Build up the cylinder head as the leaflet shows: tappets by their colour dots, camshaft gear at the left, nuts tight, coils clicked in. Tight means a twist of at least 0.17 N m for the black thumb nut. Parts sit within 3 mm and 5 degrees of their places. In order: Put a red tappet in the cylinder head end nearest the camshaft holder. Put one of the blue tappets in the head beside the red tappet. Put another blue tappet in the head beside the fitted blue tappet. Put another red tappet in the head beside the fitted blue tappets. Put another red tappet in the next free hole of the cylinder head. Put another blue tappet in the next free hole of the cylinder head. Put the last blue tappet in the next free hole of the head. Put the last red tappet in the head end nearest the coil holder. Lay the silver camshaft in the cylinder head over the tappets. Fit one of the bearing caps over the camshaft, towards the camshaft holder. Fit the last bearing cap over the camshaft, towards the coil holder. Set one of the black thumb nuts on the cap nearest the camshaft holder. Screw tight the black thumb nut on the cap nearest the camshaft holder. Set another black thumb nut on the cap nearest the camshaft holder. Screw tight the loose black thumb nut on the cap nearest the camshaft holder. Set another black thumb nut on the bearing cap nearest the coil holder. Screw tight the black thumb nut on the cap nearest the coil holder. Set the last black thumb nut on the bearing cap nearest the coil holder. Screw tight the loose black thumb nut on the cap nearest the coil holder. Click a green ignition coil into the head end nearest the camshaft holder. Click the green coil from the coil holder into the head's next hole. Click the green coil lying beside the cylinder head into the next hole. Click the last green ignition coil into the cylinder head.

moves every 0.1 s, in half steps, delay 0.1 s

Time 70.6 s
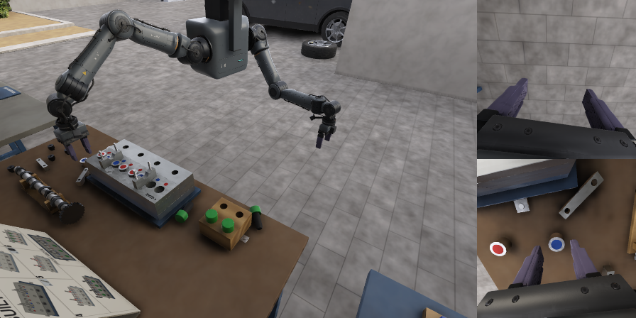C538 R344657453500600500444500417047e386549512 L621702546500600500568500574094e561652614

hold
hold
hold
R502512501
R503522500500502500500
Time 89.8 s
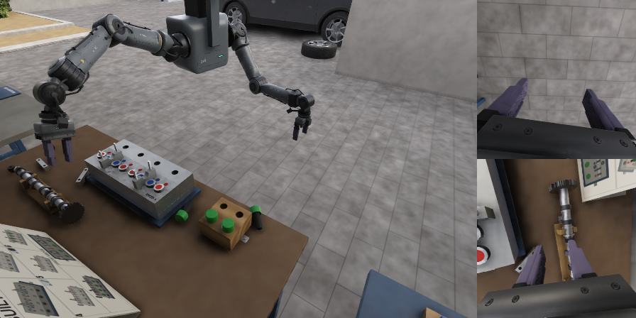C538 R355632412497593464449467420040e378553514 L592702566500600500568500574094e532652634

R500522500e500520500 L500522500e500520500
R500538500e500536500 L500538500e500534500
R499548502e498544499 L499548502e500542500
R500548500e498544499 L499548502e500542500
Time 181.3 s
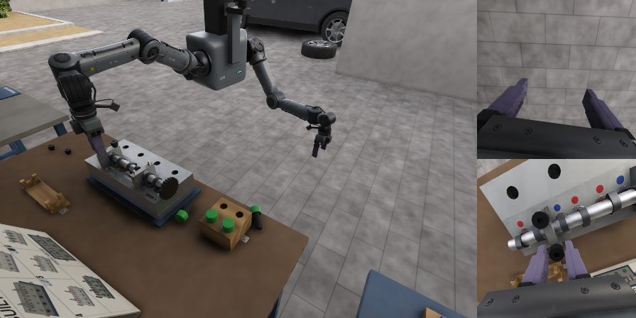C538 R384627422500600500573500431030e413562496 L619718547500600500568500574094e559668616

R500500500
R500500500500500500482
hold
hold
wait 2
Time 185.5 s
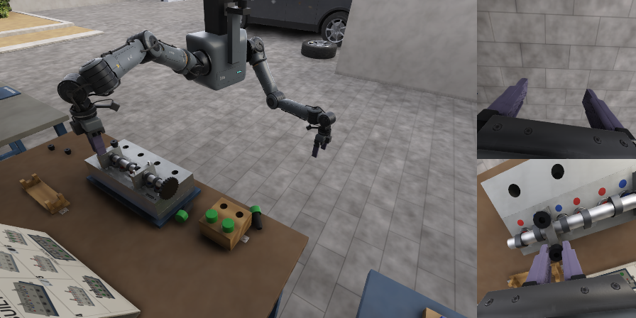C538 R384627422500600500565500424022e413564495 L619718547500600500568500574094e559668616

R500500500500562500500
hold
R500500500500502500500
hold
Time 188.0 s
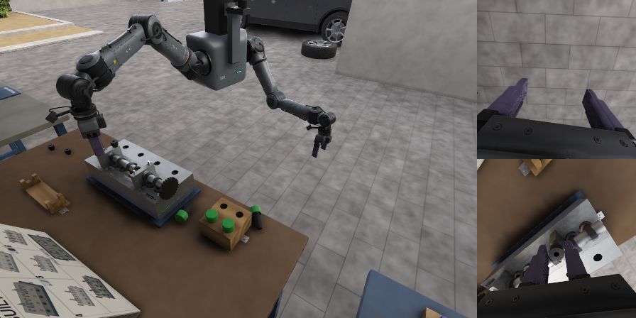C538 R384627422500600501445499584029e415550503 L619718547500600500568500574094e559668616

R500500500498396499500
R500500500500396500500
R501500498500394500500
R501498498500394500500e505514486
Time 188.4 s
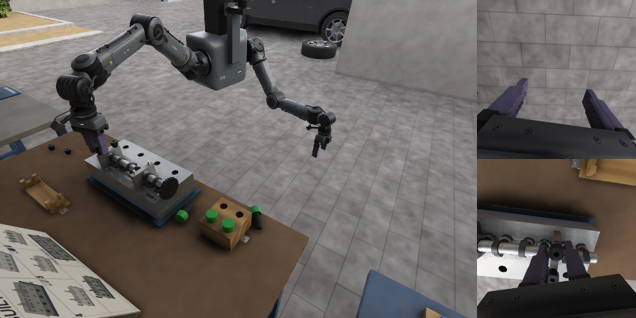C538 R384628422500600500402500518029e417550503 L619718547500600500568500574094e559668616

R500500500500396500500
R499500502500396500500
R500500500501394498500
R500502500501394498500
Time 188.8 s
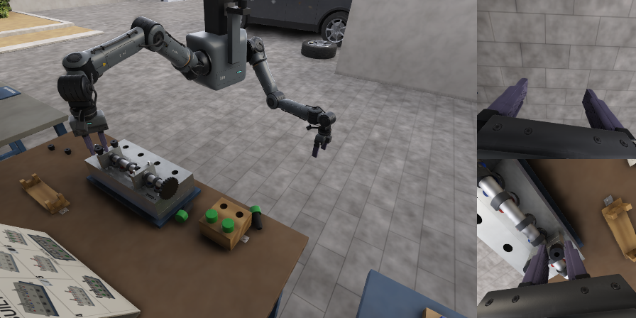C538 R384627422499600500419500441029e418553500 L619718547500600500568500574094e559668616

R500502500500396500500
R500500500500396500500
R500500500501396498500
R500500500501394498500
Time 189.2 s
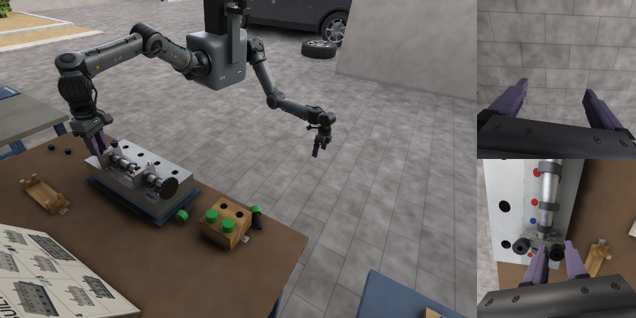C538 R384627422500600500487500401029e416558497 L619718547500600500568500574094e559668616

R500500500500394500500e486524492
R500500500500396500500e495510496
R502500501500402500500e494504498
R502502501501440498500
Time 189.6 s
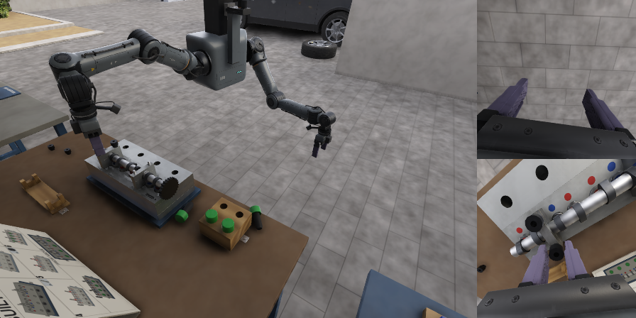C538 R384627422500600500562500422029e413562496 L619718547500600500568500574094e559668616

R500502500500480500500
hold
R500498500500500500483
R500500500
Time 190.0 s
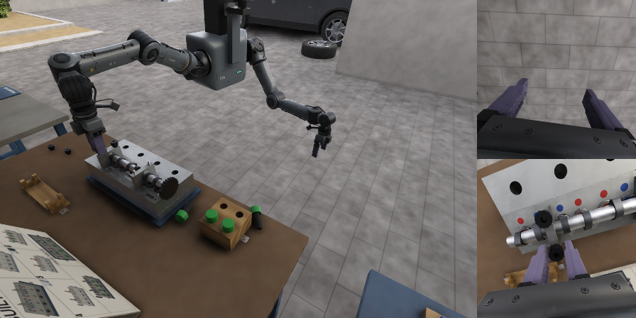C538 R384627422500600500576500434029e413563495 L619718547500600500568500574094e559668616

hold
hold
hold
hold
R500500500500508500500
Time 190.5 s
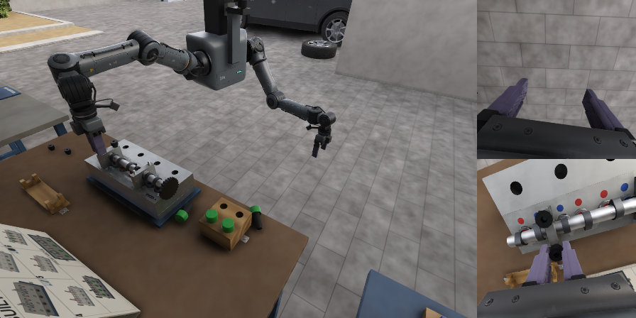C538 R384627422500600500576500434022e413564495 L619718547500600500568500574094e559668616

R500500500500546500500
R501500498500586500500
R501500498500602500500
R500500500500606500500
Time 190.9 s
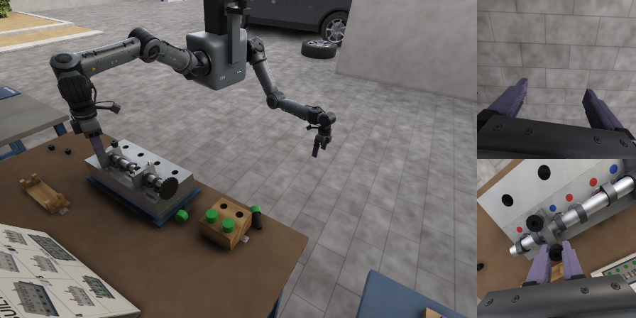C538 R384627422500600500549500413022e414561496 L619718547500600500568500574094e559668616

R500500500500606500500
R500500500500606500500
R500500500500606500500
R500500500500606500500
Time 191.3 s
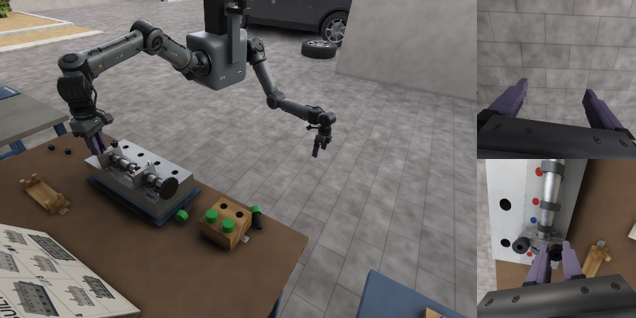C538 R384628422500600500470500404022e417555499 L619718547500600500568500574094e559668616

R500500500500604500500
R500500500500604500500
R500500500500606500500
R500500500500606500500
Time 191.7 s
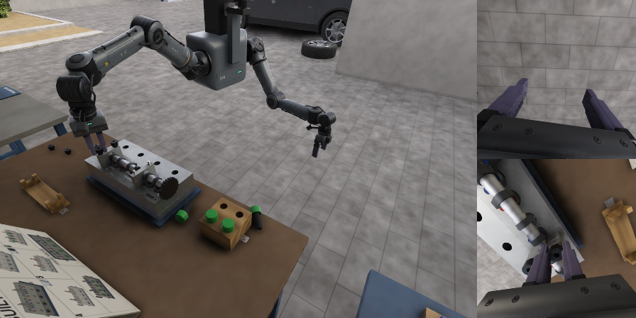C538 R384628421500600500410500456022e417551501 L619718547500600500568500574094e559668616

R502500501500604500500
R502500501500604500500
R502500501500606500500
R502500501500606500500
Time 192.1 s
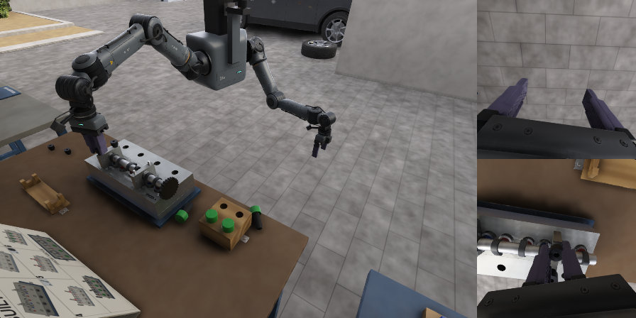C538 R384628421500600500406500534022e416550503 L619718547500600500568500574094e559668616

R502500501500604500500
R502500501500604500500
R502500501500606500500
R503500500500606500500
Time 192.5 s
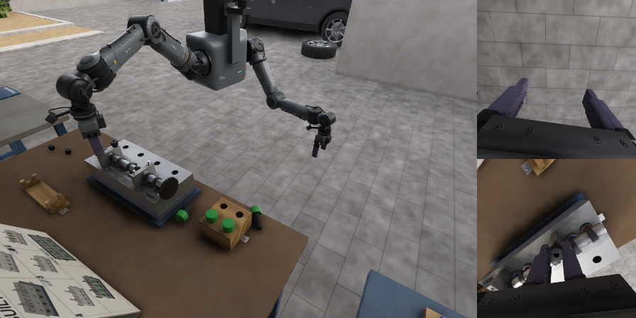C538 R384628422500600500460500592022e414551503 L619718547500600500568500574094e559668616

R503500500500604500500
R503500500500604500500
R503500500500606500500
R501500498500606500500
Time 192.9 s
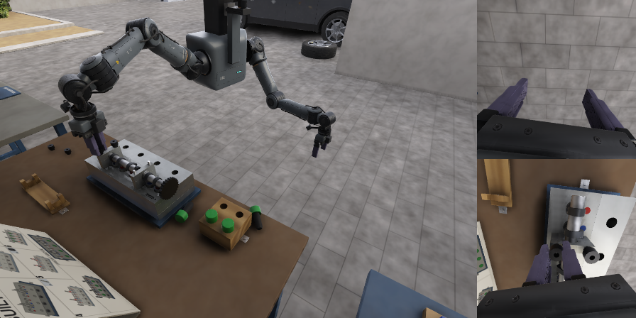C538 R384628422500600500539500592022e413554502 L619718547500600500568500574094e559668616

R501500498498604499500
R501500498498604499500
R501500498500606500500
R501500498500606500500
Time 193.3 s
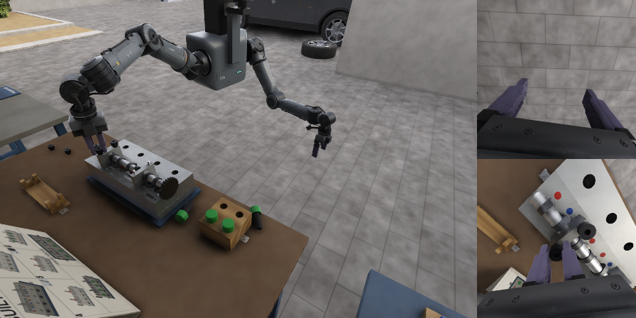C538 R384628422500600500594500535022e412558498 L619718547500600500568500574094e559668616

R501500498498606499500e501518488
R501500498498604499500e501504496
R501500498500604500500
R501500498500606500510e503512492
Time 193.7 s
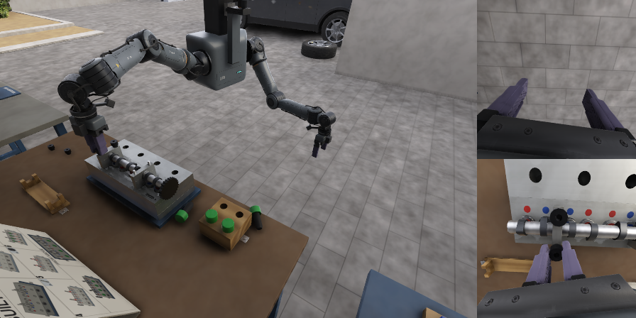C538 R384628422500600500590500456022e413562496 L619718547500600500568500574094e559668616

R501500498500606500508
R501500498500598500500
R500500500500560500500
R500502500500520500500
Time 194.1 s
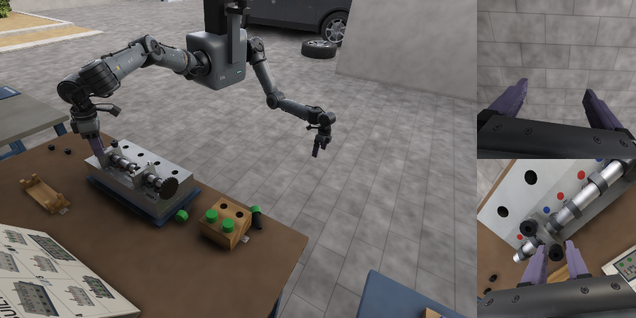C538 R384628422500600500532500405032e415567493 L619718547500600500568500574094e559668616

hold
R497500500
hold
hold
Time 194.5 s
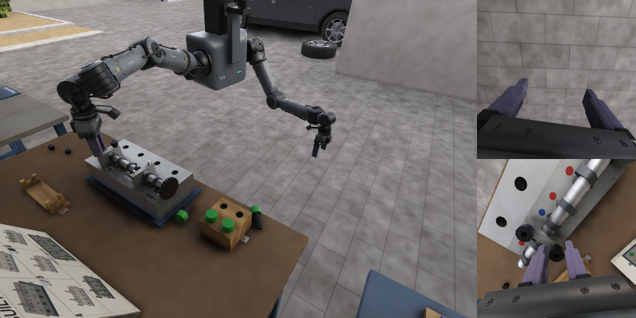C538 R384628422500600500523500403030e415568492 L619718547500600500568500574094e559668616

hold
hold
hold
R500498500
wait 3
R500500500500456500500
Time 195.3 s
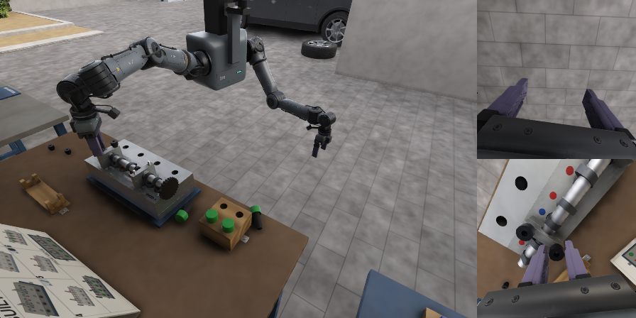C538 R384628422500600500523500403030e415568492 L619718547500600500568500574094e559668616

R498500499500412500500
R500500500500398500500
R500500500500398500500
R500500500500398500500
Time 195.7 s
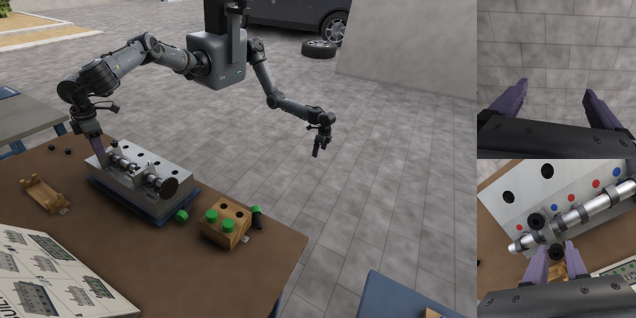C538 R384628422500600500569500428030e413563495 L619718547500600500568500574094e559668616

R500500500500398500500
R500500500500398500500
R500498500500398500500
R500500500500398500500
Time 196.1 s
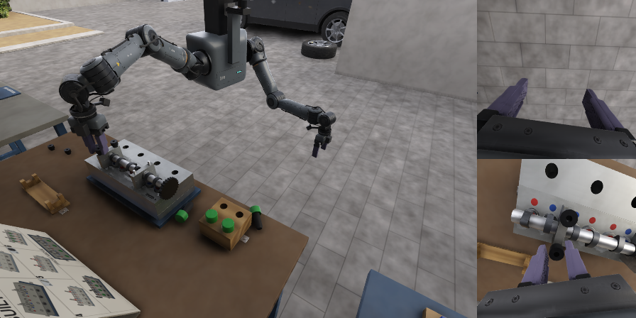C538 R384628422500600500600500498030e412558499 L619718547500600500568500574094e559668616

R500500500500398500500
R500500500500398500500
R500498500500398500500
R500500500500398500500
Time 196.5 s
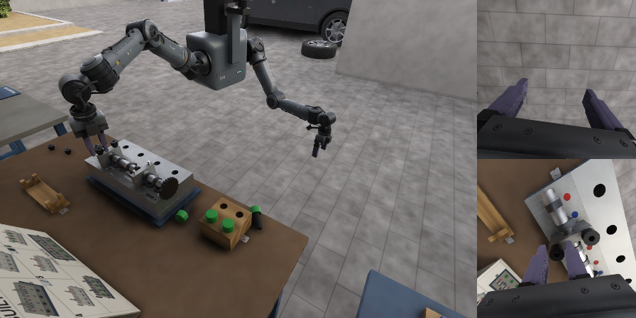C538 R384628422500600500572500570030e413554501 L619718547500600500568500574094e559668616

R500500500500398500500
R500500500498398499500
R500500500500398500500
R500500500500398500500
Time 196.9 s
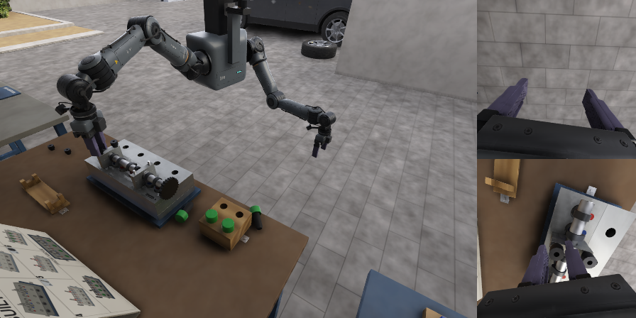C538 R384628422500600500501500600030e414551503 L619718547500600500568500574094e559668616

R501500498500398500500
R500500500500398500500
R500500500500398500500
R500500500500398500500
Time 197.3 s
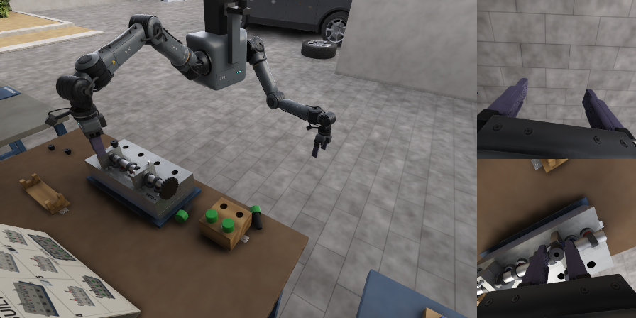C538 R384628422500600500430500571030e416550503 L619718547500600500568500574094e559668616

R500500500498398499500
R500498500498398499500e503512490
R500500500500398500500
R500500500502398501500
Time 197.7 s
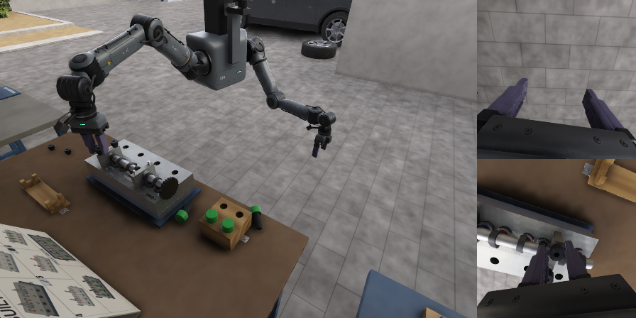C538 R384628422500600499400500500030e417551502 L619718547500600500568500574094e559668616

R501500498501398498500
R500502500501398498500
R500502500500398500500
R500500500500398500500
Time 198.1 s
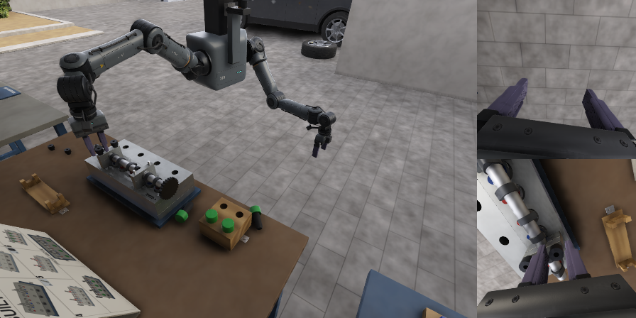C538 R384628422500600500430500429030e417555499 L619718547500600500568500574094e559668616

R502500501501398498500
R500500500501398498500
R500500500500398500500
R500500500500398500500e492514494
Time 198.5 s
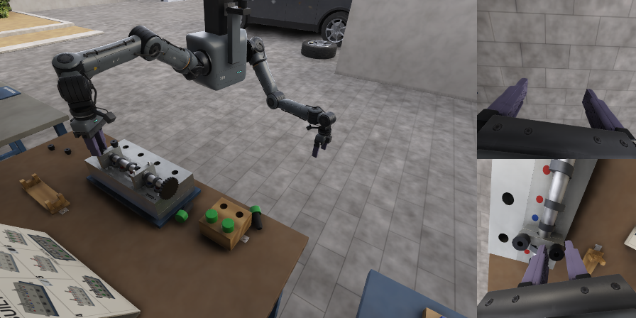C538 R384628421500600500501500400030e414561496 L619718547500600500568500574094e559668616

R500500500500406500500e496502499
R502502501501442498500
hold
R500500500500498500500
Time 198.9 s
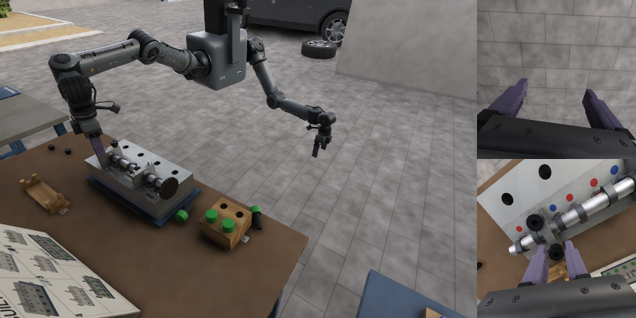C538 R384628422500600500561500421030e413563495 L619718547500600500568500574094e559668616

R498498499500500500482
hold
R500500500
hold
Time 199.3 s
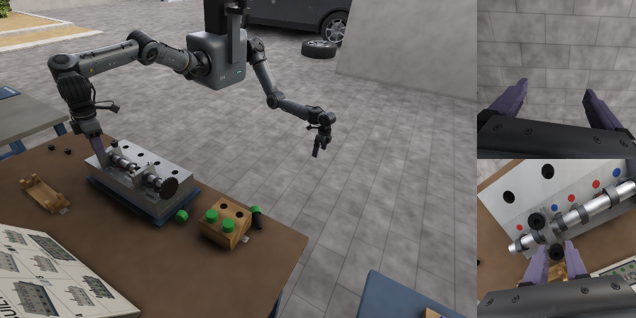C538 R384628421500600500562500421024e412564495 L619718547500600500568500574094e559668616

R502500501500508500500
R500500500500544500500
R500500500500582500500
R500500500500600500500
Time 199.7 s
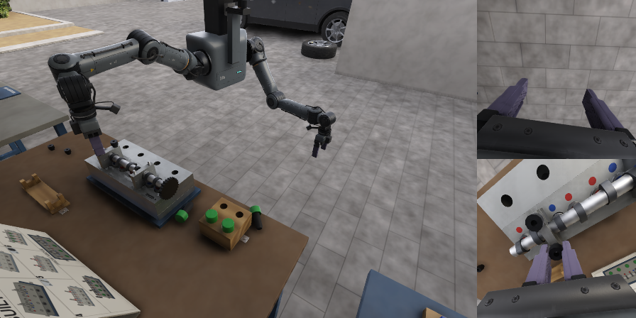C538 R384628422500600500550500413023e413562496 L619718547500600500568500574094e559668616

R500500500500604500500
R500500500500604500500
R500500500500602500500
R501500498500602500500
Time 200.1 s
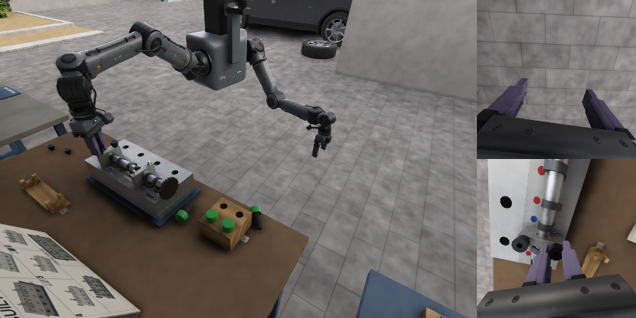C538 R384628422500600500474500403023e416556498 L619718547500600500568500574094e559668616

R501500498500602500500
R501500498500602500500
R501500498500602500500
R500500500500602500500
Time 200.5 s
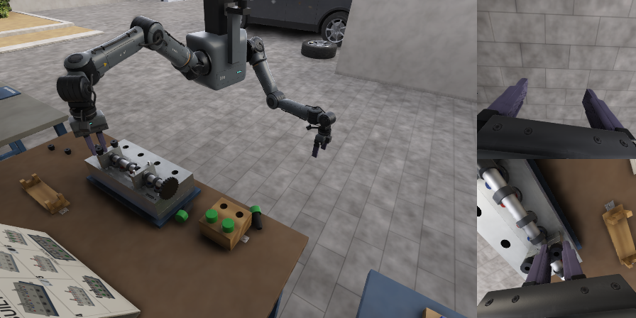C538 R384628422500600500413500450023e417552501 L619718547500600500568500574094e559668616

R501500498500602500500
R500500497500602500500
R500500497500602500500
R498500499500604500500
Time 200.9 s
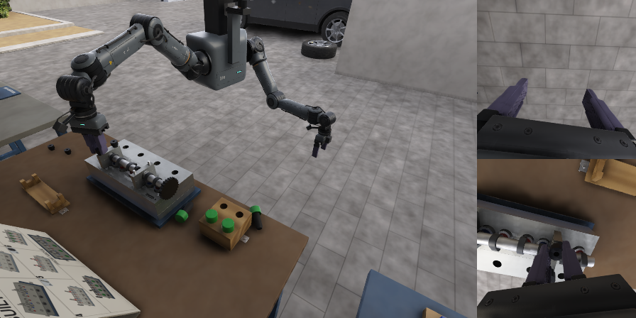C538 R384628422500600500403500526023e417550503 L619718547500600500568500574094e559668616

R498500499500602500500
R498500499500602500500
R498500499500602500500
R498500499500602500500
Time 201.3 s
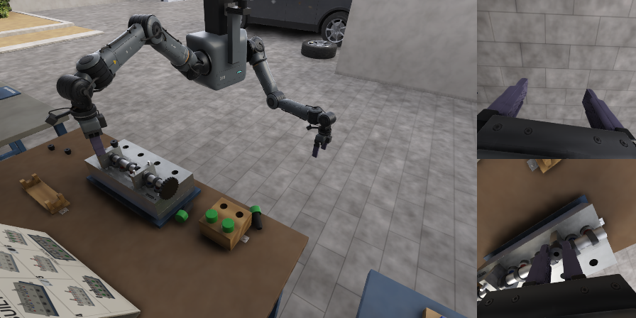C538 R384628422500600500451500587023e415550503 L619718547500600500568500574094e559668616

R498500499500602500500
R498500499500602500500
R498500499500602500500
R498500499500602500500
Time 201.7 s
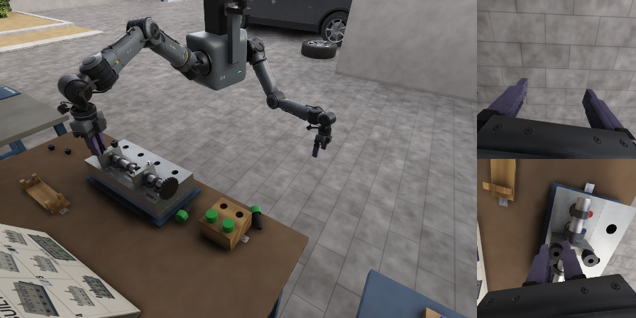C538 R384628422500600500527500596023e413553502 L619718547500600500568500574094e559668616

R498500499500602500500
R500500500500604500500
R500500500500604500500
R500500500500602500500
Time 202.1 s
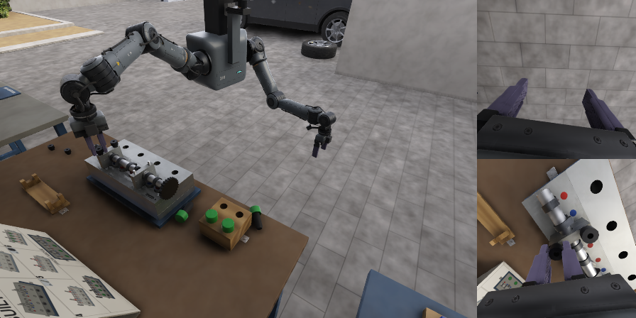C538 R384628422500600500588500548023e412557499 L619718547500600500568500574094e559668616

R500500500500602500500
R500500500500602500500e501520488
R500500500500602500500e499512494
R500500500500602500500e501508496
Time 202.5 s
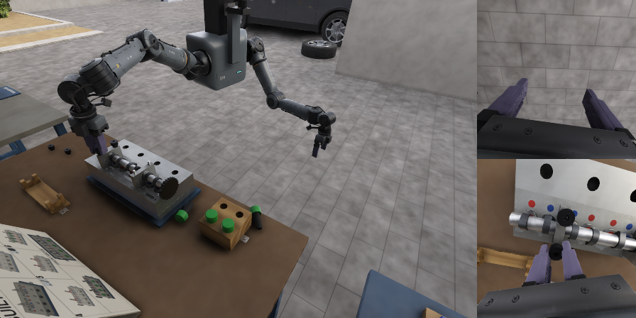C538 R384628422500600500596500472023e413562496 L619718547500600500568500574094e559668616

R500500500500602500510
R500500500500602500507
R500500500500596500500
R500500500500558500500e502512494
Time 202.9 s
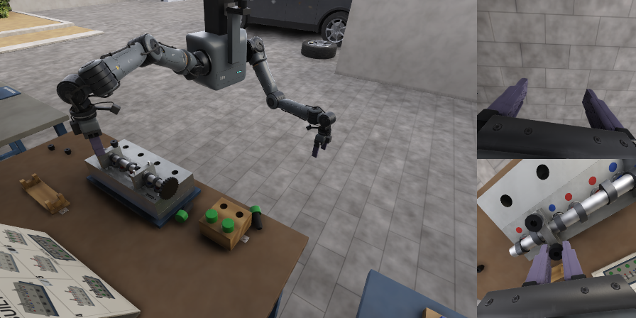C538 R384628422500600500548500412023e414566493 L619718547500600500568500574094e559668616

R500502500500520500500
hold
R500500500
hold
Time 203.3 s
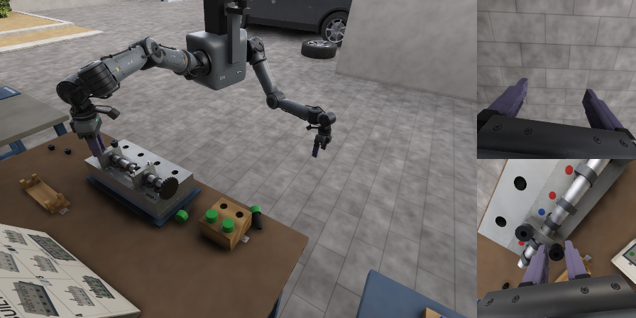C538 R384628422500600500523500403030e415568492 L619718547500600500568500574094e559668616

hold
R500500500500456500500
R500500500500412500500
R500500500500398500500
R500500500500398500500
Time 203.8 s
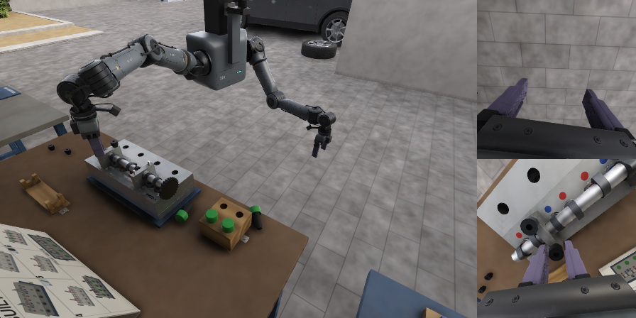C538 R384628422500600500553500415030e413565494 L619718547500600500568500574094e559668616

R500500500500400500500
R500498500499400502500
R500500500500398500500
R500500500500398500500
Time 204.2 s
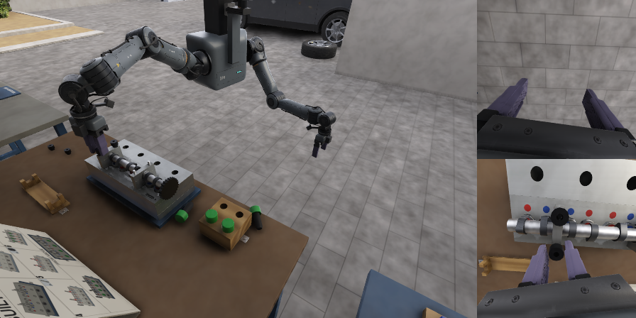C538 R384628422500600500597500477030e412559498 L619718547500600500568500574094e559668616

R500500500500400500500
R500498500500400500500
R500500500500400500500
R500500500498398499500
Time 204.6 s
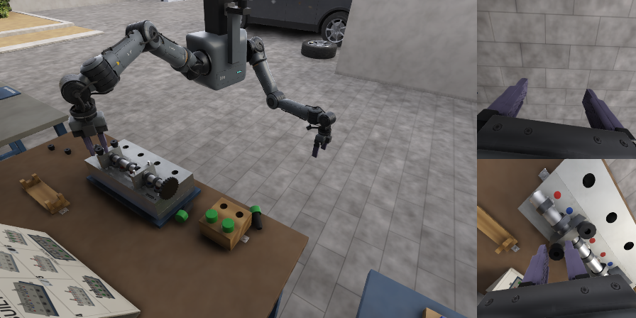C538 R384628422500600501585500552030e413555501 L619718547500600500568500574094e559668616

R500500500498398499500
R500500500500400500500
R500498500500400500500
R500500500500400500500
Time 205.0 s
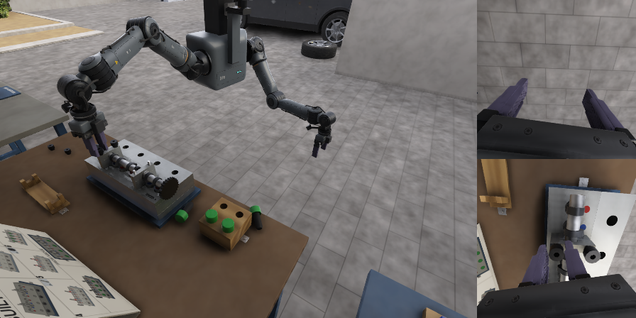C538 R384628422500600500524500597030e414552503 L619718547500600500568500574094e559668616

R498500499499400502500
R500500500499398502500
R500500500500398500500
R500500500500400500500
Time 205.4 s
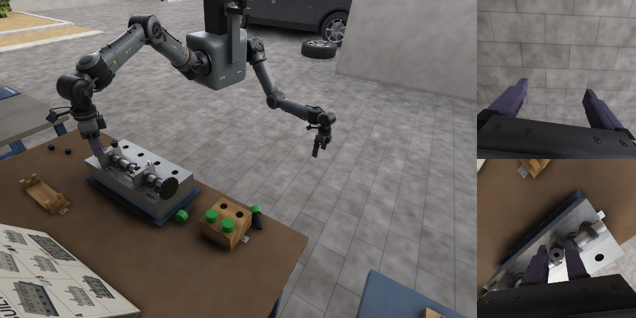C538 R384628422500600500448500586030e416550503 L619718547500600500568500574094e559668616

R500500500500400500500
R500500500500398500500
R500500500501398498500
R500500500501406498500
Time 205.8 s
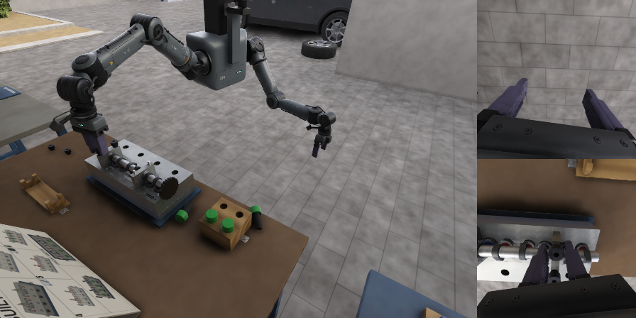C538 R384628422500600500403500524030e417550503 L619718547500600500568500574094e559668616

R500500500500444500500
R501500498498482499500
hold
R500500500500500500482
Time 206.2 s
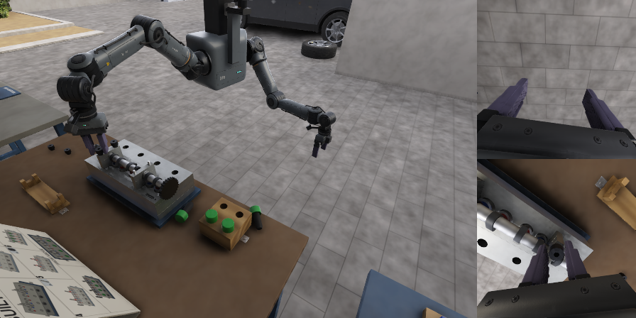C538 R384628421500600500402500479030e417551502 L619718547500600500568500574094e559668616

hold
hold
hold
hold
hold
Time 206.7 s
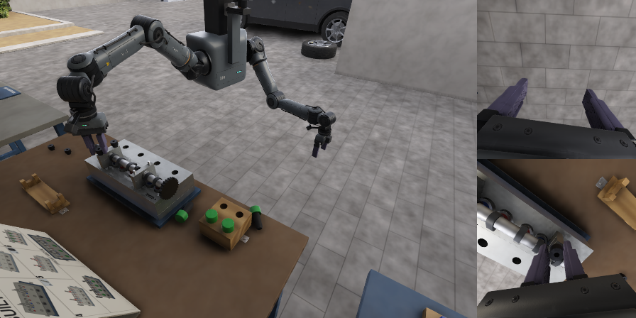C538 R384628421500600500402500479022e417551502 L619718547500600500568500574094e559668616

R500500500500506500500
R500500500500534500500
R500500500500564500500
R500500500500576500500
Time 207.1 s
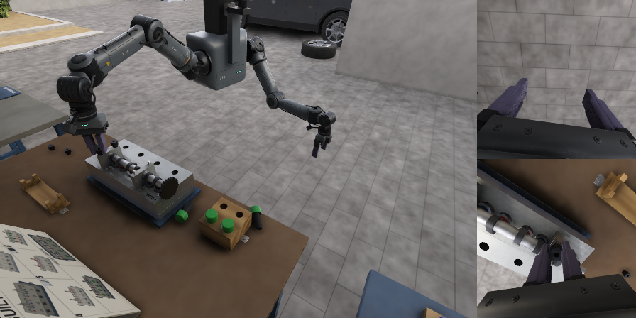C538 R384628421500600500400500490021e417551502 L619718547500600500568500574094e559668616

R500500500500578500500
R500500500500578500500
R500500500500578500500
R500500500500578500500
